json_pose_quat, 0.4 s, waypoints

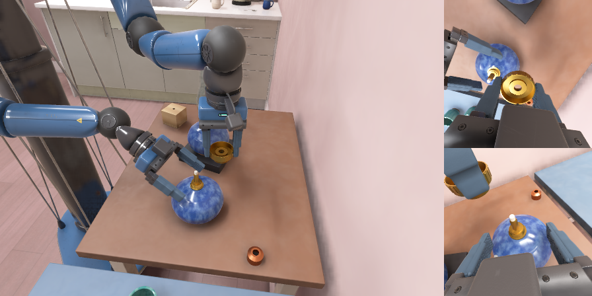R 508 -79 103, 86 4 -51, 4 -100 -1, 94. L 570 -31 187, 0 0 -100, 90 44 0, 54. Base. Camera 744 -434 552, -31 71 -63, 91 41 2
{"right": {"position": [0.508, -0.079, 0.103], "rotation": [0.014, -0.869, -0.013, -0.494], "gripper": 0.094}, "left": {"position": [0.570, -0.031, 0.187], "rotation": [0.001, -0.527, -0.850, -0.001], "gripper": 0.054}, "base": [0.000, 0.000, 0.000]}

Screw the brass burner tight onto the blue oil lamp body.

{"left": {"position": [0.529, -0.075, 0.175], "rotation": [0.001, -0.454, -0.891, 0.001], "gripper": 0.045}}
